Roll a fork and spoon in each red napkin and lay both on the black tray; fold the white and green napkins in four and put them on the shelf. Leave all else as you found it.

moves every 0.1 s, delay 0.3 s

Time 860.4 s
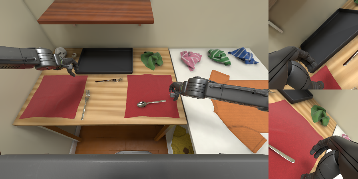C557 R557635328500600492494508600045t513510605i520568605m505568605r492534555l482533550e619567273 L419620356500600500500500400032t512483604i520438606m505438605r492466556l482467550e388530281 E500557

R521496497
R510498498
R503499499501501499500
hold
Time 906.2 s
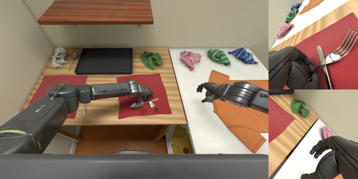C557 R586626322500600500500500600045t513510605i520568605m505568605r492534555l482533550e630553243 L521663338500600500415500448000t515472590i516455591m506464560r492467554l483467549e436593299 E500557

hold
Lm500500498r500500498l500499498
hold
hold
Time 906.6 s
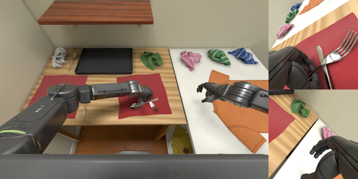C557 R586626321500600500500500600045t513510605i520568605m505568605r492534555l482533550e630553243 L521663338500600500415500448000t515471590i516455591m506463557r492467551l482467546e436593299 E500557

Lm500499499r500499499l500499499
hold
hold
L499496499
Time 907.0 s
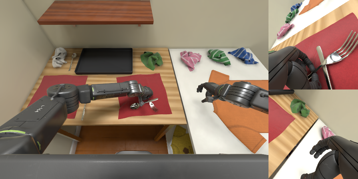C557 R586626322500600500500500600045t513510605i520568605m505568605r492534555l482533550e630553243 L521663338500600500415500448000t515471590i516455591m506463555r492467550l482466545e436593299 E500557

L499494499t501496498r499499499
L499491499
L499490499
L500489499
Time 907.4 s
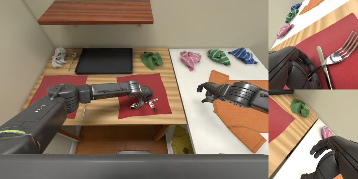C557 R586626322500600500500500600045t513510605i520568605m505568605r492534555l482533550e630553243 L521663338500600500415500448000t515471590i516455591m506463555r492466549l482465544e436592300 E500557

L500490499
L499491499
L499493499500499500500
L498495498500497500500
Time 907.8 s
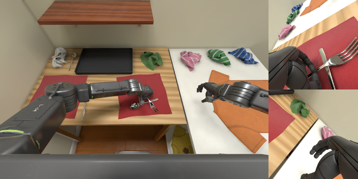C557 R586626322500600500500500600045t513510605i520568605m505568605r492534555l482533550e630553243 L521659338500600500415500448000t515471590i516455592m506463555r491465548l482465544e435591300 E500557

L496497497500493500500
L495497496500489500500
L494497495500485500500
L493498494500482500500e496511492
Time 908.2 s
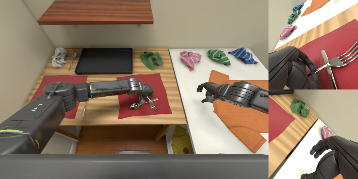C557 R586626321500600500500500600045t513510605i520568605m505568605r492534555l482533550e630553243 L521658338500600500417500445000t515471590i516455592m506463555r491465548l482465544e434591300 E500557

L492499493500480500500
L492499493500478499500
L492498493500477500500
L492498493500478500500
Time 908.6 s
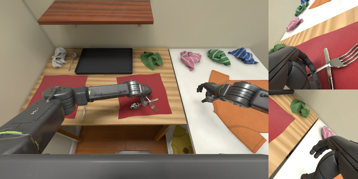C557 R586625322500600500500500600045t513510605i520568605m505568605r492534555l482533550e630552243 L519657336500600500427500431000t515471590i516455592m506463555r491465548l482465544e433594298 E500557

L494499492500479500500
L495500491500480500500
L495500491500479500500
L496500490500479500500
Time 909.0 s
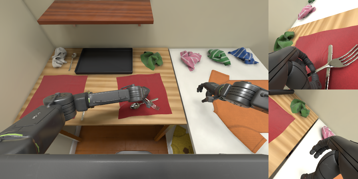C557 R586625322500600500500500600045t513510605i520568605m505568605r492534555l482533550e630553243 L516656334500600500451500413000t515471590i516455592m506463555r491465548l482465544e432600293 E500557

L496501490500478500500e511511491
L496501489501478500500e512510492
L499501488500480500500e513493509
L501501488500481500500e516462538
